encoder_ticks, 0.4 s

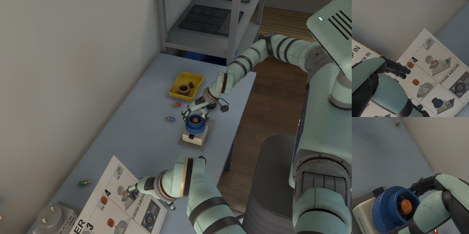R joints 49 58 -61 124 59 -79 80, 431 -146 102, 0 -1 -100, 94 35 -1, 69, tips 13 -2 104, 20 80 105, 5 79 105. L joints -6 110 21 132 102 -70 74, 381 325 309, 0 0 -100, -100 0 0, 81, tips 13 10 103, 18 -89 104, 3 -90 105. Torso joints 315. Base. Camera 168 637 990, 28 -63 -73, -93 -37 -4
2607,2711,1358,3455,2716,1145,2962,69,13,-2,104,20,80,105,5,79,105,1976,3305,2288,3553,3210,1252,2887,81,13,10,103,18,-89,104,3,-90,105,315,0,0,2048

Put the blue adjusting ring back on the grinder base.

2688,2773,1299,3305,3150,1466,2033,69,13,-1,105,20,80,105,5,81,105,1976,3304,2288,3553,3210,1250,2887,81,13,10,103,18,-89,104,3,-90,105,315,0,0,2048
